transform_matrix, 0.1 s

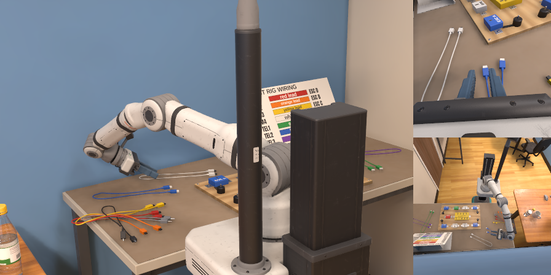R 695 72 883, -21 -81 -54, -97 26 -2, 24. Base. Camera -1044 737 1576, 85 -43 -29, -46 -89 -3
matrix: -0.158 -0.965 -0.207 0.695 -0.521 0.260 -0.813 0.072 0.839 -0.020 -0.544 0.883; gripper: 0.024
base: 0.000 0.000 0.000

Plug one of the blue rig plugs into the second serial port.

matrix: -0.132 -0.970 -0.206 0.694 -0.521 0.244 -0.818 0.068 0.843 -0.001 -0.538 0.873
